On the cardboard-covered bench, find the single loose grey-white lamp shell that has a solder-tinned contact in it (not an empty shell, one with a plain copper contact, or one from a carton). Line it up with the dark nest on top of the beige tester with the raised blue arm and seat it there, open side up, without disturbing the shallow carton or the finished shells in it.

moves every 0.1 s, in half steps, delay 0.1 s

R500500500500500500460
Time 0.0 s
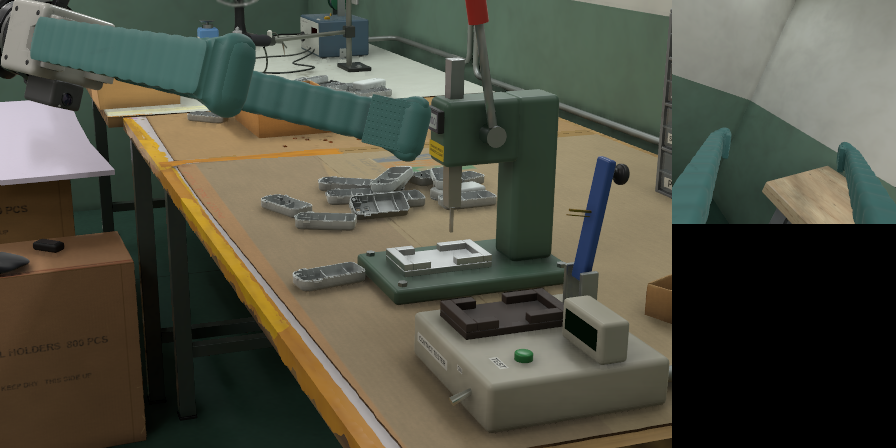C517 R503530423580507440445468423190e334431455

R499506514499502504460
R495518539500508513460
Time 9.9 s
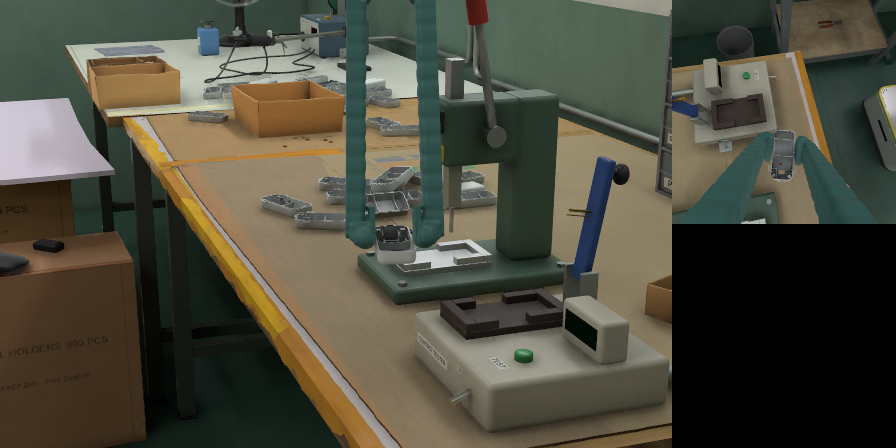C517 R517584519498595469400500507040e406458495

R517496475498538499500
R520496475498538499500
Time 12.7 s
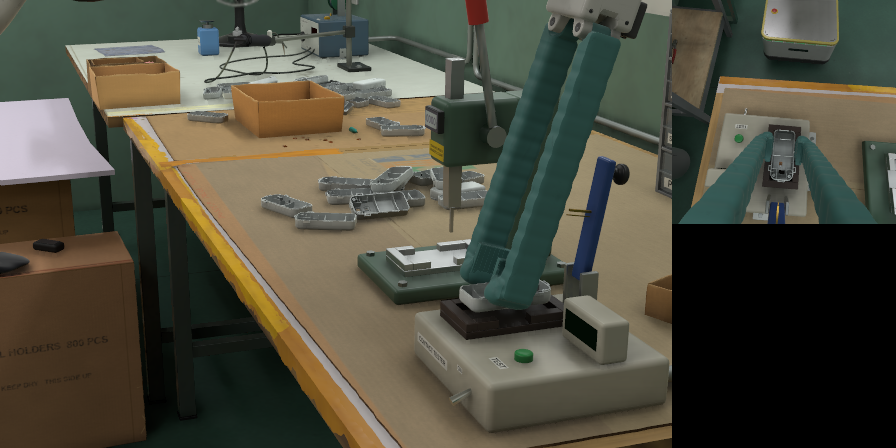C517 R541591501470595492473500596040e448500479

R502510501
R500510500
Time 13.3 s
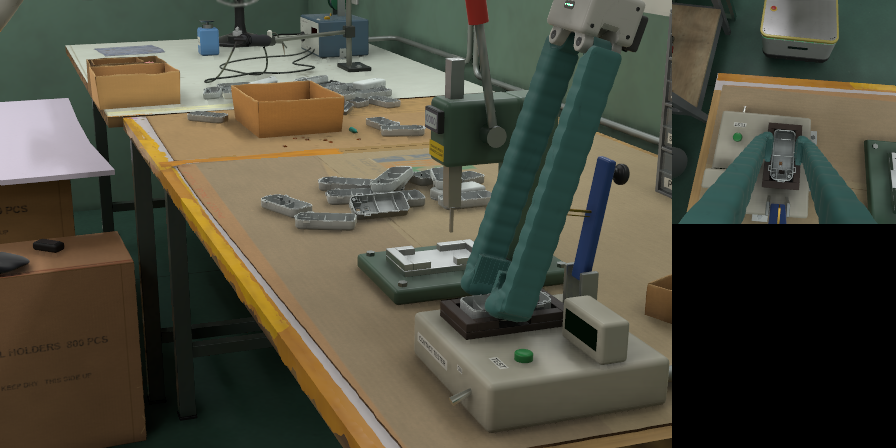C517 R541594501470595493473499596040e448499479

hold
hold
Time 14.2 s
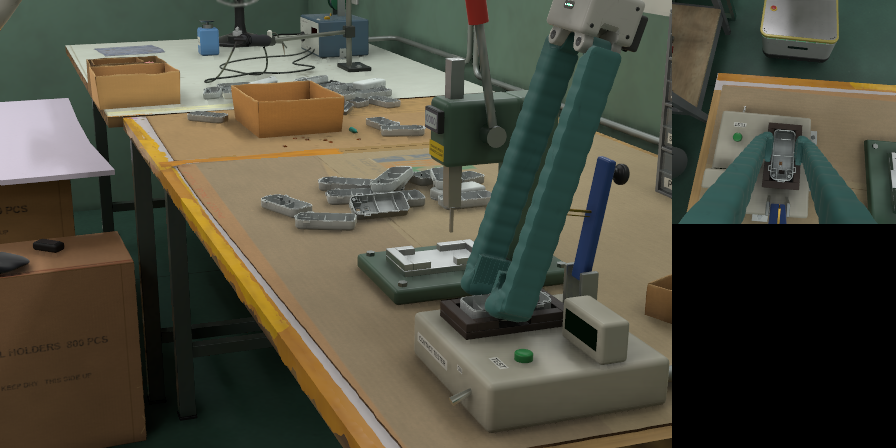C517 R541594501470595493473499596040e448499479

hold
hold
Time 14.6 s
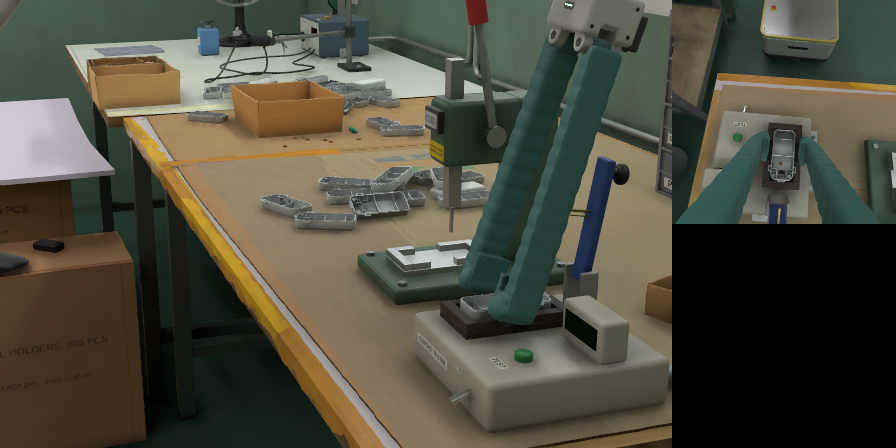C517 R541594501470595493473499596054e448499479

R498466499500500500516
R490448497501500496500
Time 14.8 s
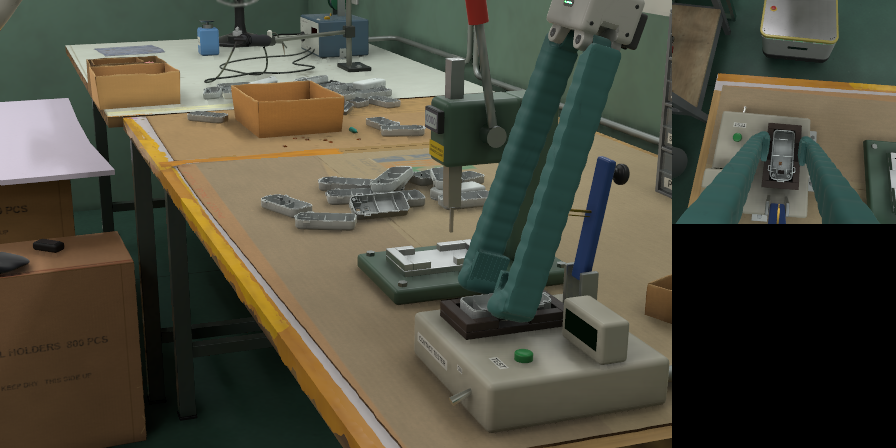C517 R541592501470595493473499596054e448499479

R481438495502500491500
R472436493504500488500
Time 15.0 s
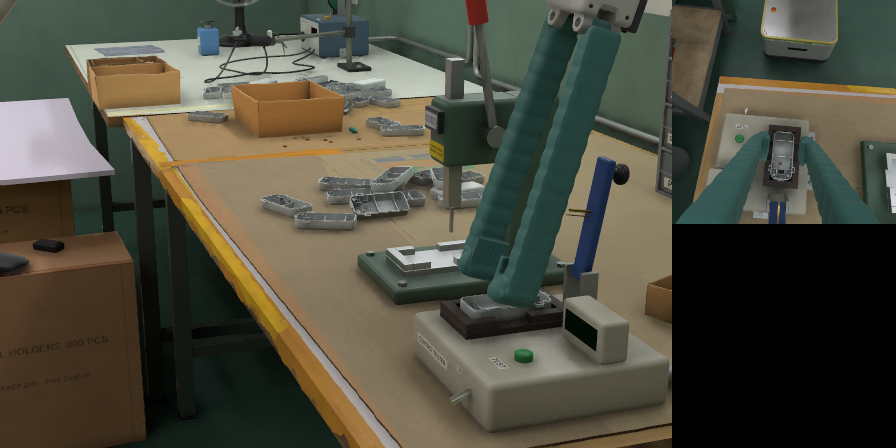C517 R540586501472596493473499596057e443491478

R471456492506500487500
R468460492505500484500
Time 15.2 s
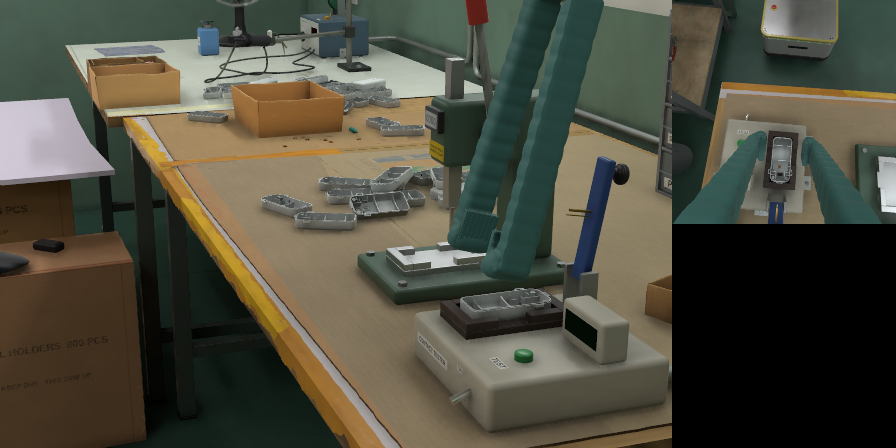C517 R537580500476597494473499596070e435480475

R467458494505500484500
R463454491506500482500
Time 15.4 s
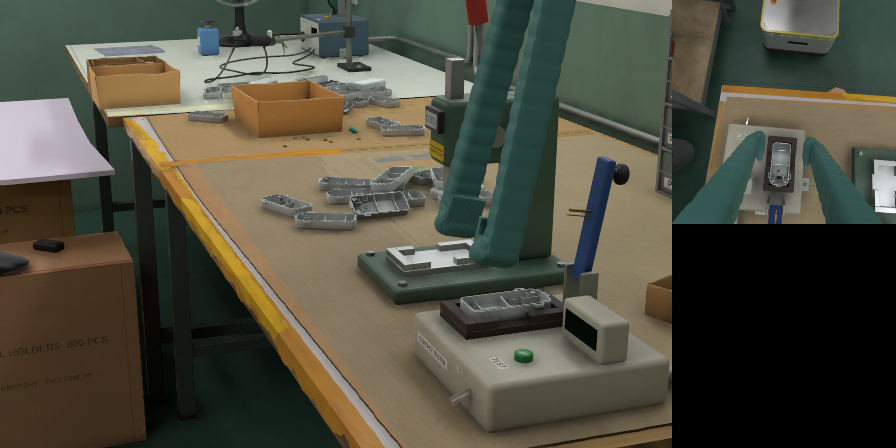C517 R533576499482598496473499596070e425468473

R463454489505500481500
R465456490504500482500
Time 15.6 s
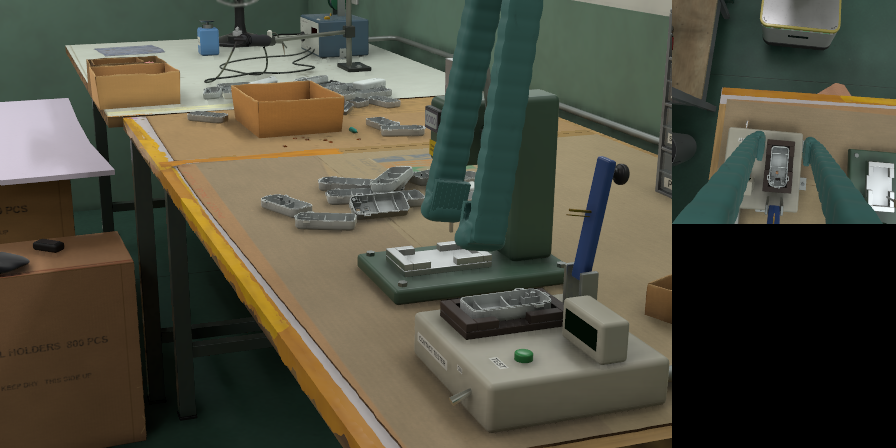C517 R529572498488599498473498596070e414457470

R472466493504500485500
R484480495
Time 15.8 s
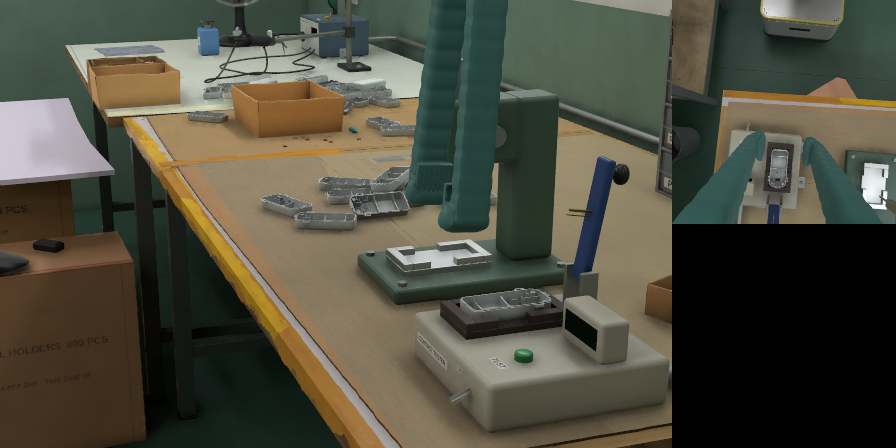C517 R526567498494600500473499596070e406450468

hold
R500502500
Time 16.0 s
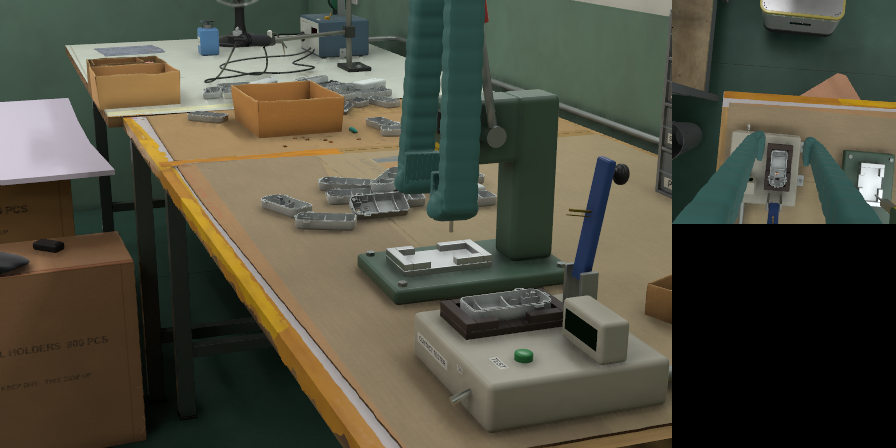C517 R524565497497600501473499596070e403448467

hold
hold
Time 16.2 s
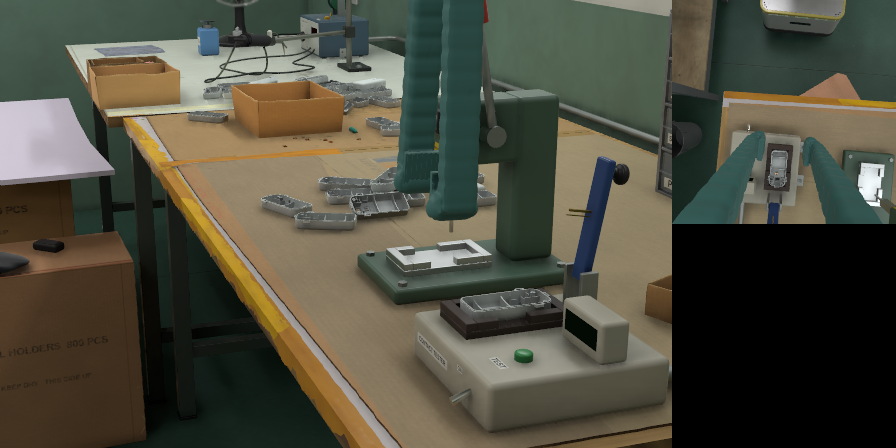C517 R524565497496600501473499596070e404448467

hold
hold
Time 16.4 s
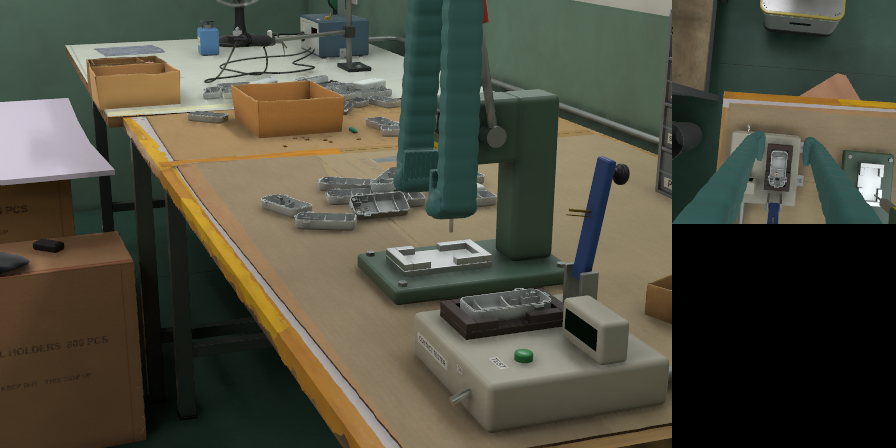C517 R524565497496600500473499596070e404448467

hold
hold
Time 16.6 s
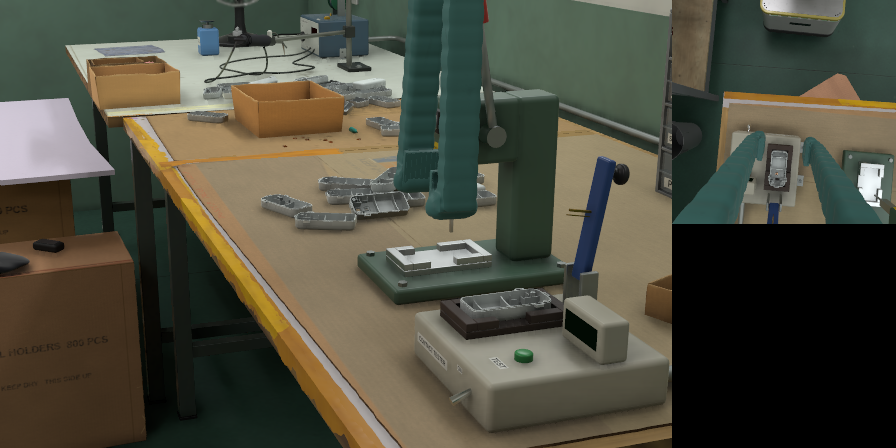C517 R524565497496600500473499596070e404448467

hold
hold
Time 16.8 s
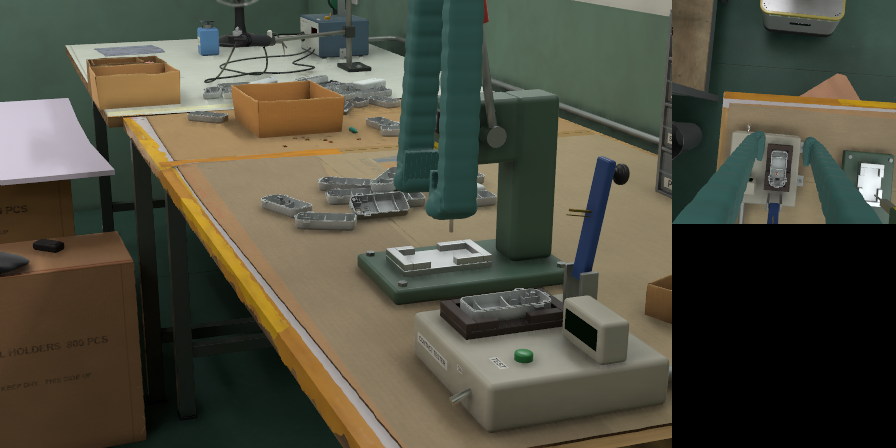C517 R524565497496600500473499596070e404448467

hold
hold
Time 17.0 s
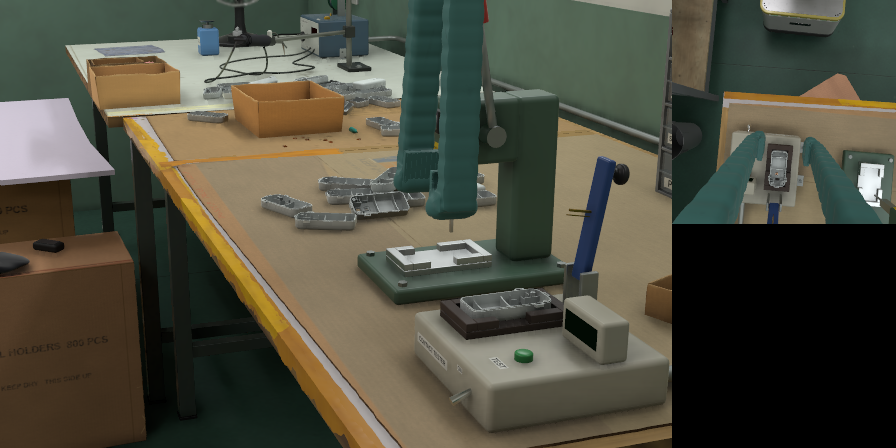C517 R524565497496600500473499596070e404448467

hold
hold
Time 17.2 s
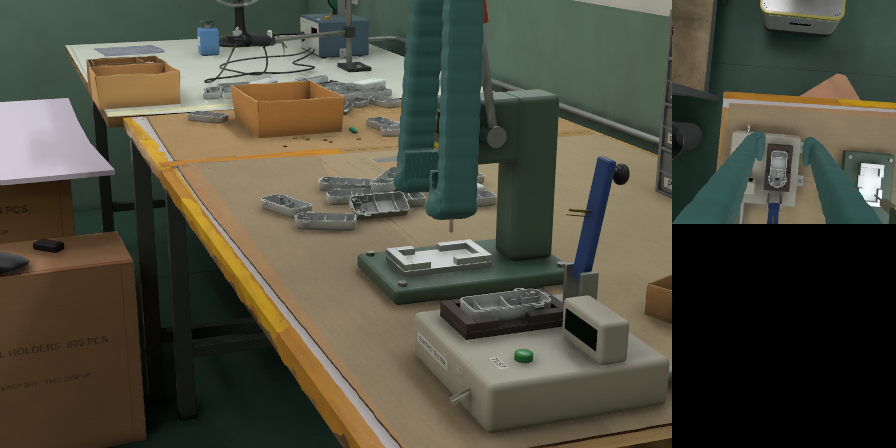C517 R524565497496600500473499596070e404448467

done
